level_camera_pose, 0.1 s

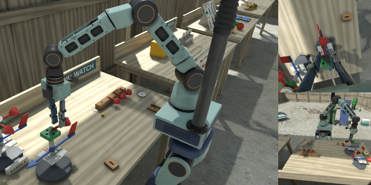R -267 680 856, 0 100 -3, 85 -2 -52, 28. Base. Camera 919, 5 52 85, 100 -9 0
R433670464500600497585498448028 B500500500

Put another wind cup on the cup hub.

R434664465500600497585498447028
